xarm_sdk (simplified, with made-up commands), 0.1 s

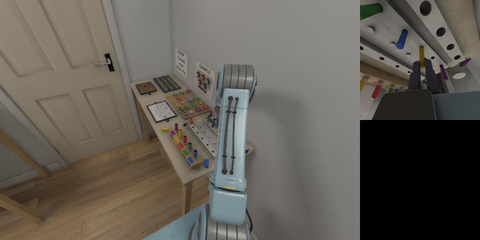R 485 -337 64, -12 6 -99, -50 -87 1, 10. Camera 15 147 664, 67 -34 -66, -45 -89 0
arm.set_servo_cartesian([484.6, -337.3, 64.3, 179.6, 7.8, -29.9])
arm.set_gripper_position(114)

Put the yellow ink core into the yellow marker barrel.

arm.set_servo_cartesian([484.8, -328.3, 80.3, 179.7, 7.7, -29.9])
arm.set_gripper_position(83)
